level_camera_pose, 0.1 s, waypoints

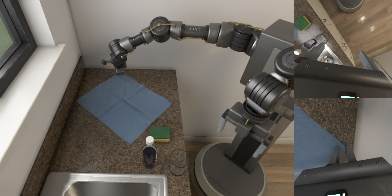R -177 826 1040, -13 87 48, -22 -50 84, 22. L 285 542 348, 0 100 0, 69 0 -72, 110. Camera 850, 0 72 70, 100 -1 0
R456706510487587548478450584022 L571636337500600500569500428110

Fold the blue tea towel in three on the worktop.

hold
